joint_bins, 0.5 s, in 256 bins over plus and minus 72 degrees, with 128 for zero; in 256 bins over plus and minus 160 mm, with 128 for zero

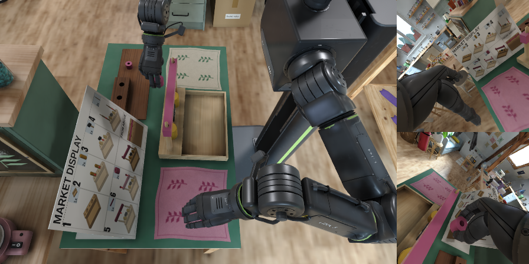R joints 106 26 -107 103 107 -41 -8, 468 42 1027, 1 0 -100, 19 98 0, 21, tips 13 20 104, 20 54 106, 5 52 105, -8 35 47, -18 35 43. L joints -57 65 83 127 85 -81 13, 343 453 1085, 0 0 -100, -100 0 0, 81, tips 13 10 103, 18 -89 104, 3 -90 105, -11 -90 102, -24 -88 86. Torso joints 730. Base. Camera 397 559 1644, -6 -47 -88, -100 6 4

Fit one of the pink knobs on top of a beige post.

131 108 128 119 125 131 142 20 128 128 128 128 128 128 128 128 128 128 128 128 128 128 128 128 128 128 128 128 128 128 255 128 128 128 128 128 128 128 128 128 128 128 128 128 128 128 128 128 128 128
